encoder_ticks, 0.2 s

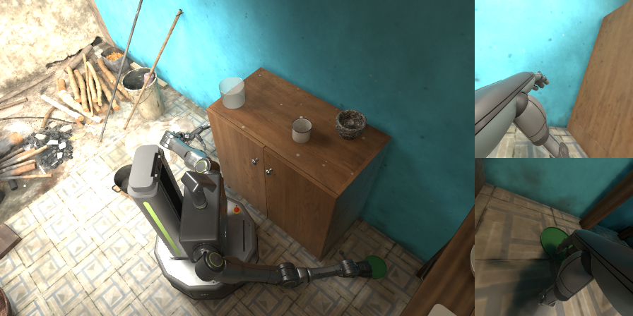R joints 52 4 35 15 -48 -5, 859 -142 21, -1 4 -100, 97 23 0, 69, tips 18 -3 148, 18 114 150, 7 52 89, -12 48 78, -25 46 71. L joints -60 56 54 41 88 91, -6 783 201, 87 -37 -32, -49 -71 -52, 114, tips 18 37 133, 25 -146 133, 5 -146 133, -15 -148 130, -35 -143 106. Torso joints 19. Camera 362 -768 2018, -8 60 -80, 99 0 -10
2641,2097,2449,2215,1498,1990,69,18,-3,148,18,114,150,7,52,89,-12,48,78,-25,46,71,1362,2682,2659,2511,3050,3086,114,18,37,133,25,-146,133,5,-146,133,-15,-148,130,-35,-143,106,19

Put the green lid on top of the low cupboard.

2618,2102,2495,2216,1470,1976,63,18,1,148,18,111,149,8,52,89,-12,47,78,-25,47,70,1362,2682,2659,2511,3049,3086,114,18,36,133,25,-146,133,5,-146,133,-15,-148,130,-34,-143,106,19
